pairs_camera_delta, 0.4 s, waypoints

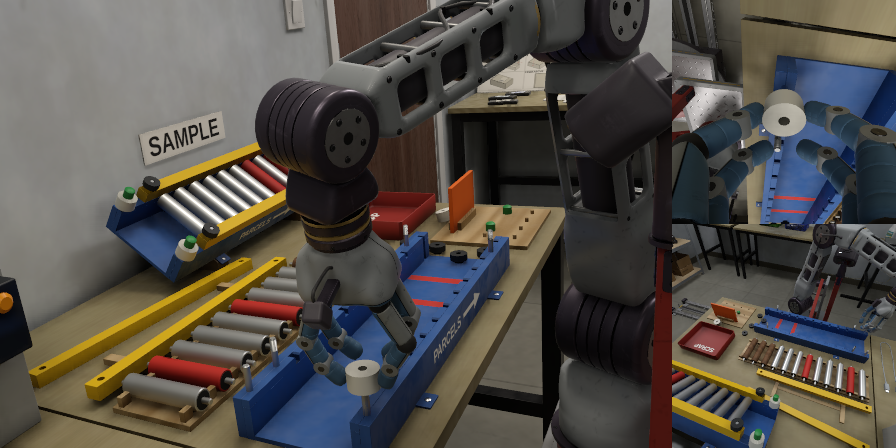R 31 135 668, 19 84 51, -94 1 34, 29, tips 18 -22 147, 18 23 147, -18 18 146, -18 -18 146. Camera 434, -10 -95 -30

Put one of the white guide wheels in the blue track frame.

position x=+1 y=+8 z=+2 rotation rx=-0.4 ry=-0.3 rz=+0.3 grip=-16 thumb thumb_x=+0 thumb_y=+3 thumb_z=-1 index index_x=+0 index_y=-6 index_z=-1 middle middle_x=+0 middle_y=-1 middle_z=-1 ring ring_x=+0 ring_y=+0 ring_z=+0
